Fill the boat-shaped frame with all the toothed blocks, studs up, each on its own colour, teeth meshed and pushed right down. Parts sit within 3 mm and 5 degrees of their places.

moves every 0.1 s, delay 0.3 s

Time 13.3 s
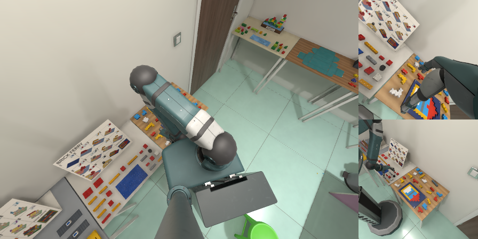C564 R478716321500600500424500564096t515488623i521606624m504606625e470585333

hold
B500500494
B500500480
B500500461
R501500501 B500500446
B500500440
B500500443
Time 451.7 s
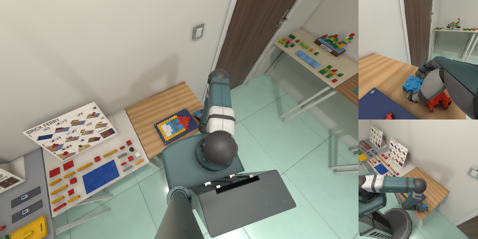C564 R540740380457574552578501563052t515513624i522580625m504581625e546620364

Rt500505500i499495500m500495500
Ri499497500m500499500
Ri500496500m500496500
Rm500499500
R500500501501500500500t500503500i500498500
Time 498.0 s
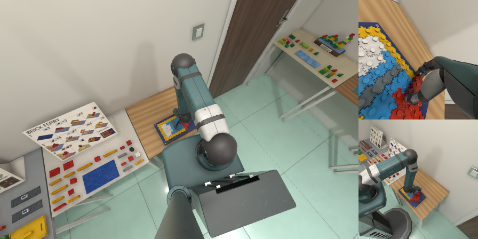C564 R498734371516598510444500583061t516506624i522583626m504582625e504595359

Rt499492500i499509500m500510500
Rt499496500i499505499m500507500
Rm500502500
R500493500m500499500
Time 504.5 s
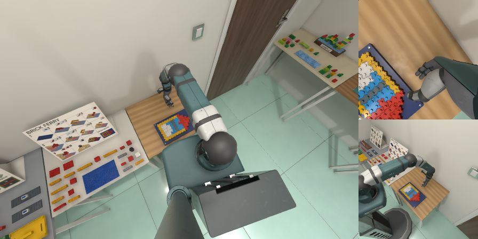C564 R483726392545562436458578546048t515515624i521578625m504578625e499607359

R512502476513494507500
R518502463520492510500
R522502457524490511500
R525504452526489511500
R526506450528488510500
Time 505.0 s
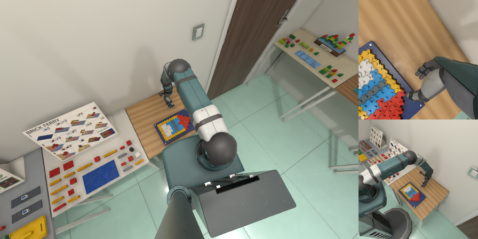C564 R486727386543572446450569553048t515515624i521578625m504578625e500592357

R524505452527489508500
R520504460522492506500
R514503474516495504500
R507502488
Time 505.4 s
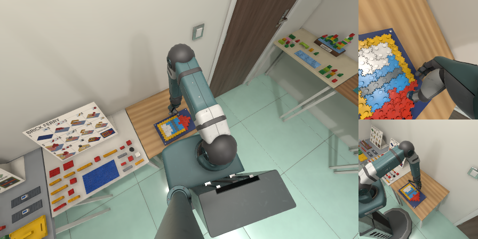C564 R496729368537592486432537564048t515515624i521578625m504578625e501582355

R502501497502499500500
hold
hold
R500505500
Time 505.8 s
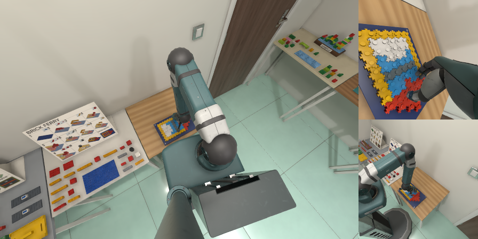C564 R501730359532595506427521565048t515515624i521578625m504578625e501587356

R500510500
R500514500
R500514501
R501511499
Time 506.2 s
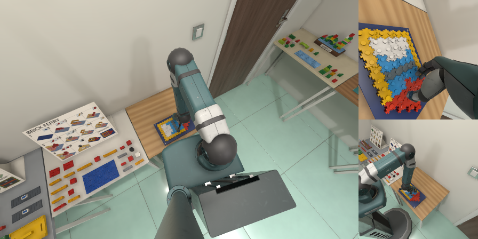C564 R501732359532594506427521564048t515515624i521578625m504578625e500589357

R503508499
R504501498i502506502
R504494498i502508502
R504490500i503507502
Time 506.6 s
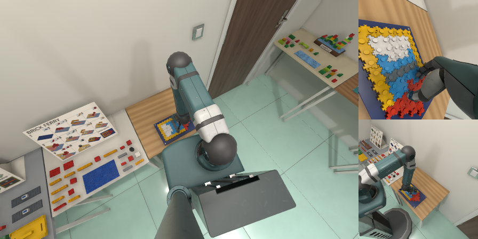C564 R499734360531595507426519565045t515515624i519573624m504578625e499592357

R502488501i501503500
R501492500i500498500
R501497500
hold
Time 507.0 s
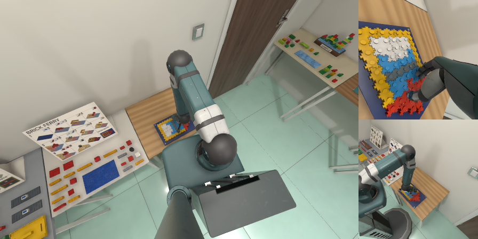C564 R501731359532595506427521565049t515515624i522581626m504578625e500587356

hold
R513490493508503503500
R526480485517506506500
R531476482520508507500
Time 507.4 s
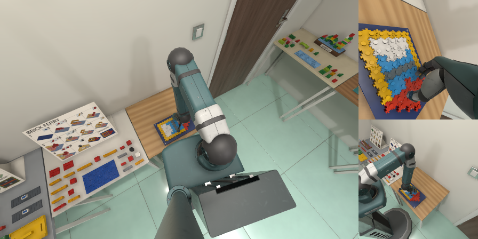C564 R501730359532594506427521564048t515515624i522579626m504578625e501587356

R528479484517508506500
R517487490511505504500
R507496496
hold
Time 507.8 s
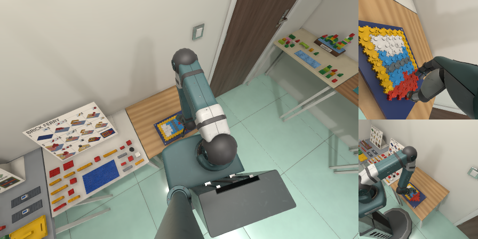C564 R510722355526594523432501573048t515515624i522578626m504578625e507592360

hold
R501500500500500500500
hold
hold
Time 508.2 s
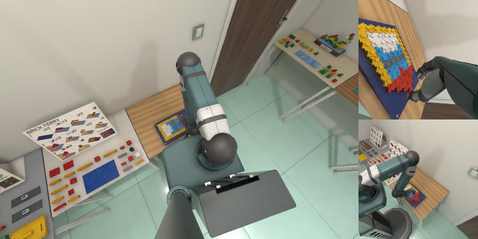C564 R513720353525593529434494575048t515515624i522578626m504578625e509595361

R501500500
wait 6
R494501509494500499500
R487502519487501498500
R479503531479502497500
R473504538473503496500
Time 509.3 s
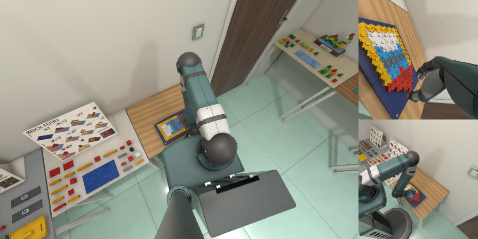C564 R513720353525593528434495575048t515515624i522578626m504578625e509592361

R469504543470504494500
R467505545469504492500
R466505544469505491500
R468505541471506490500
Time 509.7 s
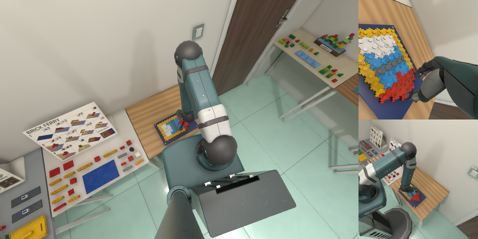C564 R504722366530595497437522574048t515515624i522578626m504578625e507576355

R471506538474506490500
R475506534477505490500
R479505528481504491500
R486504520487503494500
